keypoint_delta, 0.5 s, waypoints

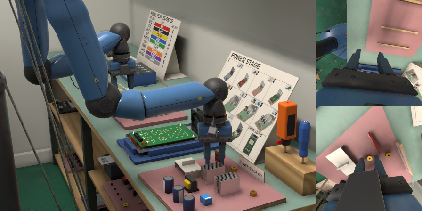R 149 658 1354, 0 100 0, 100 0 2, 31. L -148 568 1781, 0 100 0, 93 0 36, 50. Base. Camera 704, -1 33 94, 100 3 0

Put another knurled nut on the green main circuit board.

R501516498521500503477500503 L500500500 B500500500
